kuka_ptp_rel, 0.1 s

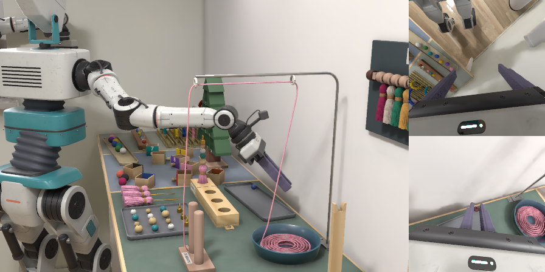R joints 112 138 -91 56 -109 50 -3, -98 -934 85, 12 -66 -74, -99 -17 -1, 17. L joints 127 40 -102 100 -61 98 -121, 420 180 289, 0 0 -100, 0 100 0, 128. Torso joints 334. Base. Camera -1427 -1182 548, 91 34 -23, 35 -94 0

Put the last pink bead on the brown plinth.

R: PTP_REL {A1 -3.27, A2 -0.45, A3 3.18, A4 1.65, A5 2.52, A6 3.83, A7 -0.72}
R: GRIP(11.1)
